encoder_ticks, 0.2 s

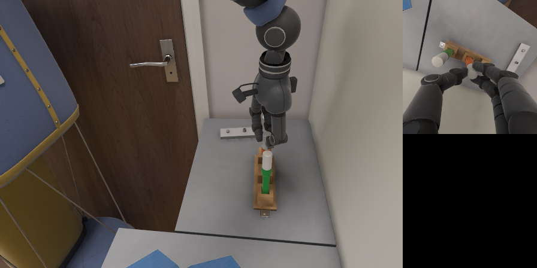R joints 121 8 -125 95 -53 30 59, 773 85 154, -3 8 -100, -48 87 9, 4, tips 0 -14 175, 15 14 177, -15 11 177. Torso joints 610. Camera 821 -468 590, -29 74 -60, 95 30 -9
3423,2143,627,3126,1448,2387,2714,4,0,-14,175,15,14,177,-15,11,177,610

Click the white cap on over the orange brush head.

3413,2140,624,3125,1451,2379,2714,0,0,13,160,15,-8,167,-15,-11,167,609
